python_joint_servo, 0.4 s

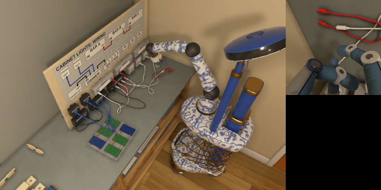R joints 4 30 7 86 -34 73 -28, 549 -111 127, -6 -49 -87, 72 59 -38, 24, tips 0 28 102, 13 8 147, -13 8 147. Torso joints 477. Base. Camera -148 1131 1360, 38 -54 -76, -82 -57 0
arm.servo_j([0.066, 0.517, 0.126, 1.502, -0.595, 1.280, -0.486])
arm.gripper.move(0.024)
arm.move_thumb(0.000, 0.028, 0.102)
arm.move_index(0.013, 0.008, 0.147)
arm.move_middle(-0.013, 0.008, 0.147)
torso.move(0.477)
base.move(0.000, 0.000, 0.000)

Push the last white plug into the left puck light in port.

arm.servo_j([0.078, 0.588, 0.183, 1.496, -0.693, 1.334, -0.914])
arm.move_index(0.013, 0.009, 0.147)
arm.move_middle(-0.013, 0.008, 0.146)
